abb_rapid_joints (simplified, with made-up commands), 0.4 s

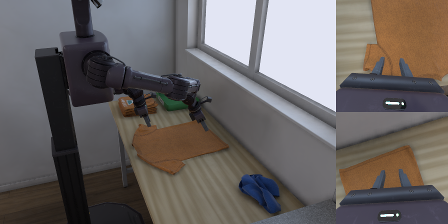R joints 73 12 -99 65 -59 -34 -28, 616 -57 99, 44 -10 -89, -24 -97 -1, 38. L joints -18 22 -17 123 -50 -76 62, 351 129 87, 31 -7 -95, -24 -97 -1, 42. Torso joints 820. Base. Camera -65 -1270 892, 32 83 -45, 93 -36 -1
T_ROB_R: MoveAbsJ [73.0,12.3,-98.9,65.3,-58.6,-34.2,-28.5], v10, fine, tool0;
T_ROB_R: g_MoveTo 38.0;
T_ROB_L: MoveAbsJ [-17.6,22.2,-16.6,123.3,-49.8,-76.0,62.1], v10, fine, tool0;
T_ROB_L: g_MoveTo 42.4;
Set_torso [819.8];
Set_base [0.0,0.0,0.0];

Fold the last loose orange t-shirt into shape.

T_ROB_R: MoveAbsJ [72.4,10.6,-98.7,64.1,-59.5,-35.3,-26.8], v30, fine, tool0;
T_ROB_L: MoveAbsJ [-19.2,25.5,-19.3,124.8,-47.2,-74.3,63.3], v50, fine, tool0;
Set_base [0.0,-0.1,0.0];
